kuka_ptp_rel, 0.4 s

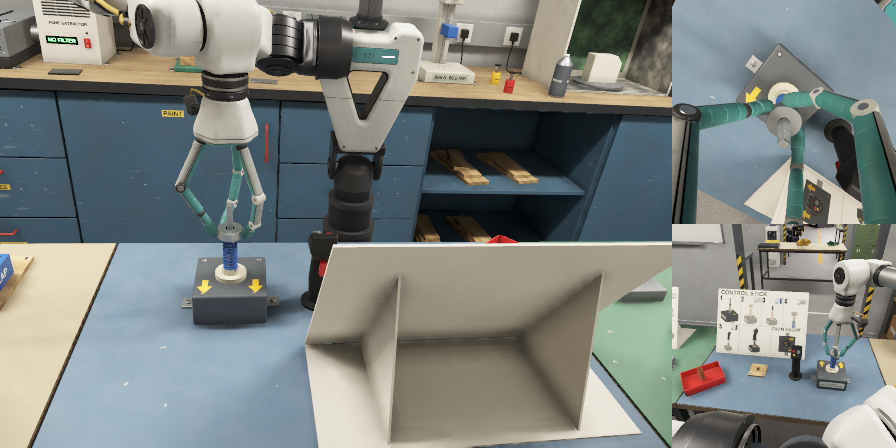R joints 129 53 -122 93 -71 86 111, 541 -275 135, 0 0 -100, -21 98 0, 28, tips 0 -19 198, 16 -4 197, -9 24 197. Torso joints 293. Base. Camera 1225 -206 526, -87 12 -48, 9 99 8

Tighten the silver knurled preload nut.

PTP_REL {A1 0.11, A2 -0.07, A3 -0.34, A4 -0.18, A5 0.51, A6 -0.21, A7 6.16}
GRIP(13.2)
SET_thumb({thumb_x 0.5, thumb_y -1.8, thumb_z 0.4})
SET_index({index_x 1.4, index_y 0.2, index_z -0.3})
SET_middle({middle_x -1.4, middle_y 2.6, middle_z 1.4})
